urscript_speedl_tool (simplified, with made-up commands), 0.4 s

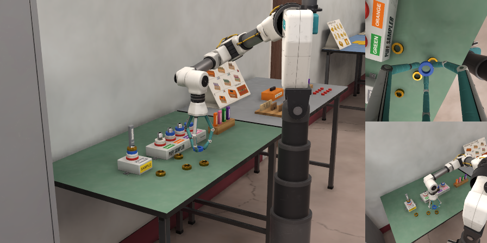R 54 719 2001, 0 100 0, 70 0 -71, 38, tips 0 -26 199, 22 13 199, -21 12 199. Base. Camera 795, 0 29 96, 100 2 0

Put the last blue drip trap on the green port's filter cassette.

speedl(in_tool([-0.028, -0.206, -0.069, 0.00, 0.00, 0.00]), a=5)
rq_move(222)
set_thumb([0.000, 0.000, 0.000])
set_index([0.000, 0.000, 0.000])
set_middle([0.000, 0.000, 0.000])
set_base([0.000, 0.000, 0.000])
